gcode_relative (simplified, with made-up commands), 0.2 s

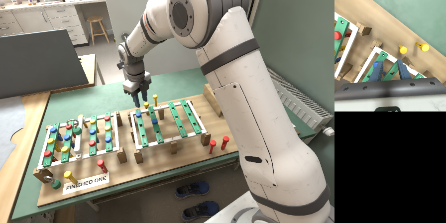R 653 60 143, 0 -1 -100, 42 -91 0, 36. Base. Camera 104 221 632, 63 -33 -70, -49 -87 -3

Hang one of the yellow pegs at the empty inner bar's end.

G91 G1 X17.0 Y-16.1 Z-7.6 A0.0 B-0.1 C-19.5 S36.3
